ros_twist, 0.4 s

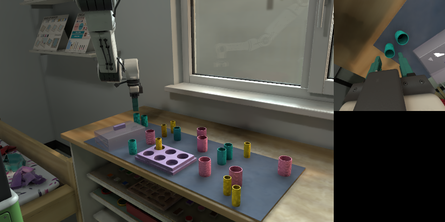R 769 389 105, 0 0 -100, -63 -78 0, 49. Base. Camera -179 -735 549, 69 65 -31, 67 -74 -5

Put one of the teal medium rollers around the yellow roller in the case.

twist: {linear: {x: 0.001, y: -0.001, z: -0.006}, angular: {x: 0.00, y: 0.00, z: 0.00}}
gripper: {position: 0.049}
cmd_vel: {linear: {x: 0.000, y: 0.000}, angular: {z: 0.000}}
